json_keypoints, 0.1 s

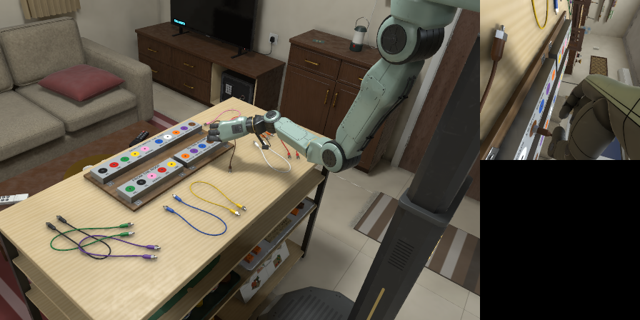R 706 -39 98, 86 -16 -49, 22 97 7, 7, tips 22 38 129, 24 75 131, 8 52 89, -13 48 79. Base. Camera -179 964 931, 49 -65 -58, -76 -64 9
{"arm": {"points": [602.8, -19.8, 156.5, 702.7, -52.0, 96.8, 708.6, -25.9, 98.6], "thumb": [22.2, 38.0, 128.7], "index": [23.9, 75.5, 130.8], "middle": [7.5, 52.4, 88.5], "ring": [-13.5, 48.3, 79.3]}, "base": [0.0, 0.0, 0.000]}

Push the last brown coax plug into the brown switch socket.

{"arm": {"points": [583.0, -17.5, 168.6, 682.2, -49.0, 107.3, 688.1, -22.7, 109.4], "thumb": [22.0, 37.8, 128.7], "index": [24.1, 74.8, 130.5], "middle": [7.5, 52.4, 89.5], "ring": [-13.5, 48.3, 79.6]}}
